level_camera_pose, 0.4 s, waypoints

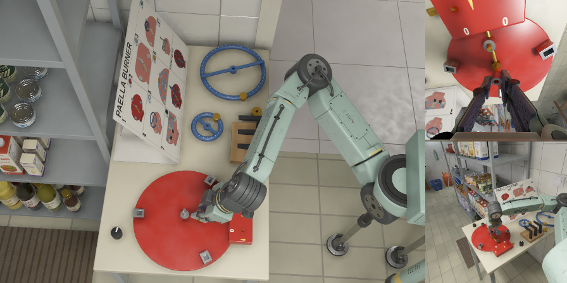R 5 1238 404, -39 91 11, -26 0 -96, 19. Camera 1323, 2 90 44, 100 -3 0
R501810351461591511474500404019

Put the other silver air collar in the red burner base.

R501812351461591511474500404000
